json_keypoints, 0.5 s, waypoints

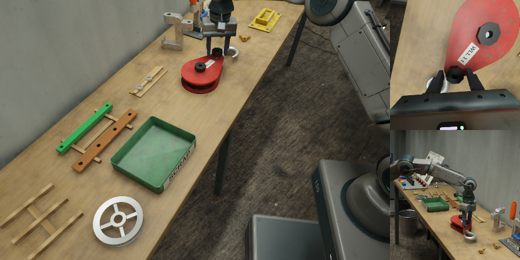R 477 -526 72, 0 -1 -100, 98 18 -1, 50. Camera 465 313 639, 7 -63 -77, -99 -12 1
{"arm": {"points": [477.2, -525.2, 192.3, 442.1, -532.5, 72.5, 511.2, -519.9, 72.1]}}

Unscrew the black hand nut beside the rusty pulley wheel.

{"arm": {"points": [476.5, -525.2, 192.4, 464.9, -528.3, 72.5, 487.3, -524.1, 72.4]}}
